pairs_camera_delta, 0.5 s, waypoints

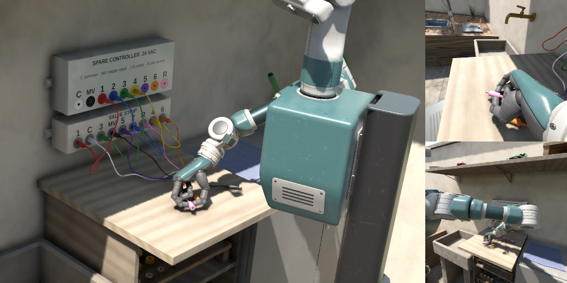R -57 174 1808, 5 100 -8, -96 3 -29, 1, tips 18 36 105, 19 58 107, 7 45 64, -10 43 57, -22 41 52. Base. Camera 864, 9 -92 -38

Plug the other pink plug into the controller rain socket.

position x=-46 y=-102 z=-12 rotation rx=-1.8 ry=+17.7 rz=+7.3 grip=-1 thumb thumb_x=+1 thumb_y=+8 thumb_z=-4 index index_x=+1 index_y=-9 index_z=-4 middle middle_x=+0 middle_y=+1 middle_z=-1 ring ring_x=+0 ring_y=+0 ring_z=-1 little little_x=+0 little_y=+1 little_z=-1 | base forward=+0 left=+0 turn_left=+0.0
